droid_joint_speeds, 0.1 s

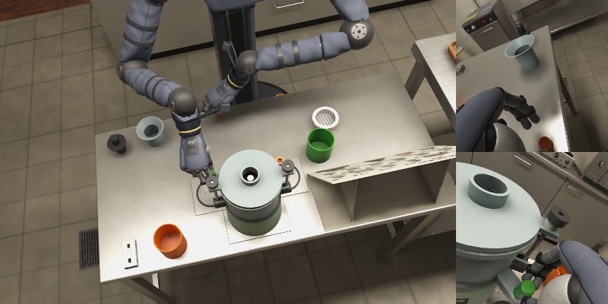R joints 10 32 -12 116 16 -79 44, 527 -273 177, 11 13 -99, 95 -31 7, 13, tips 17 31 124, 23 60 126, 6 57 124, -10 43 56, -22 42 51. L joints 54 6 -106 102 38 -45 36, 241 -172 67, -17 -4 -98, -21 98 0, 36, tips 15 -22 125, 23 -72 126, 6 -72 125, -10 -40 66, -22 -39 60. Torso joints 775. Base. Camera 1023 -286 1178, -47 7 -88, 32 94 -9

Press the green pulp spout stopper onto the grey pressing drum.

[-0.04, 0.00, 0.01, 0.00, -0.01, 0.04, 0.00, 1.00, 0.000, 0.000, 0.000, 0.000, 0.000, 0.000, 0.000, 0.000, 0.000, 0.000, 0.000, 0.000, 0.000, 0.000, 0.000, 0.01, 0.00, 0.00, -0.01, 0.01, 0.01, -0.01, 0.63, 0.000, 0.000, 0.000, 0.000, 0.000, 0.000, 0.000, 0.000, 0.000, 0.000, 0.000, 0.000, 0.000, 0.000, 0.000, -0.001, 0.000, 0.000, 0.00]
